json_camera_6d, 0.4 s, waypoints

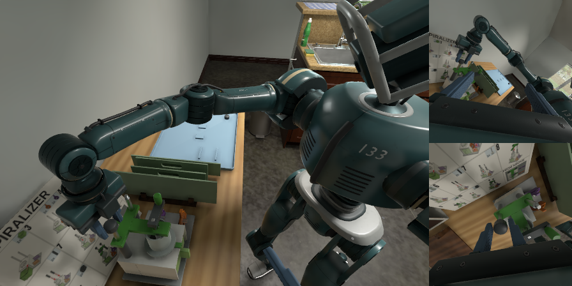R -229 179 479, -1 76 65, 42 -59 69, 34. L 19 169 250, -40 -54 75, 82 -57 3, 110. Base. Camera 715, 1 -75 -66
{"right": {"position": [-0.229, 0.179, 0.479], "rotation": [-0.906, -0.282, 0.317, 0.424, -0.591, 0.686], "gripper": 0.034}, "left": {"position": [0.019, 0.169, 0.250], "rotation": [-0.407, -0.625, -0.666, 0.822, -0.568, 0.030], "gripper": 0.110}, "base": [0.000, 0.000, 0.000]}

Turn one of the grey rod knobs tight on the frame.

{"right": {"position": [-0.229, 0.179, 0.479], "rotation": [-0.960, 0.173, -0.218, -0.278, -0.632, 0.723], "gripper": 0.020}, "left": {"position": [0.019, 0.169, 0.250], "rotation": [-0.407, -0.625, -0.666, 0.823, -0.568, 0.030], "gripper": 0.110}, "base": [0.000, 0.000, 0.000]}
